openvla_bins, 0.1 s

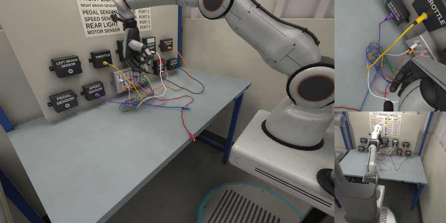R -92 -209 791, 70 70 13, -59 46 66, 11, tips 24 43 155, 25 90 157, 9 62 105, -14 57 94, -31 55 84. Base. Camera 422, -2 -86 -52

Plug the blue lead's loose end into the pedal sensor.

137 131 129 115 110 117 21 128 128 128 128 128 128 128 128 128 128 128 128 128 128 128 128 128 128
